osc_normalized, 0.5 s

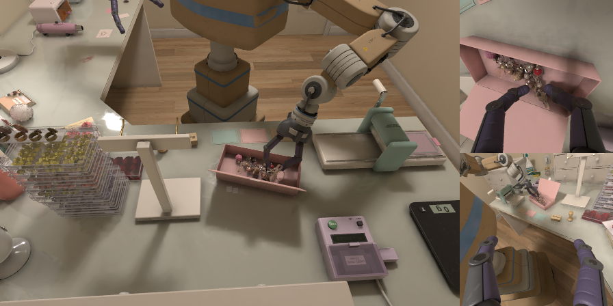R 286 -82 1042, -1 85 -53, 95 -16 -28, 126, tips 0 -74 146, 0 74 147. L 311 495 809, 44 -6 -90, -56 76 -32, 24, tips 0 22 146, 0 -19 146. Camera 725 680 1397, -47 -41 -78, -67 75 1

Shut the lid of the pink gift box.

[0.000, 0.000, 0.000, 0.000, 0.000, 0.000, -1.00, 0.000, 0.000, 0.000, 0.000, 0.000, 0.000, -0.009, 0.015, 0.003, 0.000, 0.000, 0.000, 0.63, 0.000, 0.000, 0.000, 0.000, 0.000, 0.000]
